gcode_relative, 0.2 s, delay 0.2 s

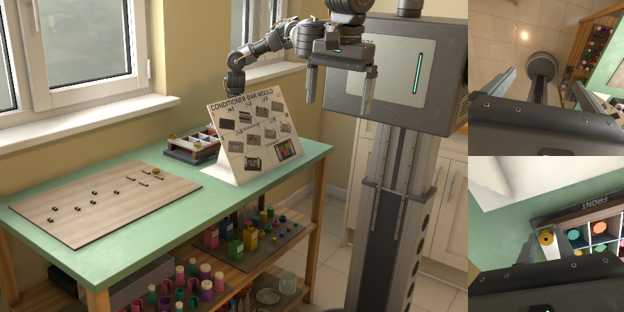R -94 -697 84, 0 0 -100, 100 -6 0, 36. L 456 34 452, 0 0 -100, 0 -100 0, 110. Base. Camera 1254 439 693, -71 -60 -38, -65 76 2

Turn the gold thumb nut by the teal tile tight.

T1 G91 G1 X-0.1 Y-0.4 Z0.5 A0.0 B0.0 C24.7 S35.7
